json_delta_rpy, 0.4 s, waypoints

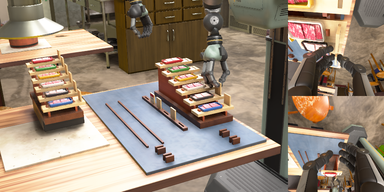R 449 -389 232, -6 25 -97, -97 -23 0, 15, tips 0 -17 145, 23 15 146, 0 15 146, -23 15 147. L 372 152 127, 11 33 -94, -99 3 -11, 0, tips 0 10 145, 23 -16 147, 0 -7 146, -23 -16 147. Base. Camera 1160 1335 616, -35 -87 -35, -92 39 -5

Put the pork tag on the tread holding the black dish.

{"right": {"position": {"x": -0.1, "y": 0.1, "z": 0.1}, "thumb": {"thumb_x": 0.0, "thumb_y": 0.0, "thumb_z": 0.3}, "index": {"index_x": 0.0, "index_y": 0.2, "index_z": -0.4}, "middle": {"middle_x": 0.0, "middle_y": 0.2, "middle_z": -0.4}, "ring": {"ring_x": 0.0, "ring_y": -0.1, "ring_z": 0.0}}, "left": {"position": {"x": -0.3, "y": 0.2, "z": -9.8}, "rotation": {"roll": 0.5, "pitch": 0.0, "yaw": 0.0}, "thumb": {"thumb_x": 0.0, "thumb_y": -6.7, "thumb_z": -2.4}, "index": {"index_x": 0.0, "index_y": -0.1, "index_z": 0.0}, "middle": {"middle_x": 0.0, "middle_y": 10.5, "middle_z": -4.5}, "ring": {"ring_x": 0.0, "ring_y": -0.1, "ring_z": -0.1}}, "base": {"forward": 0.6, "left": 0.5, "turn_left": 0.0}}
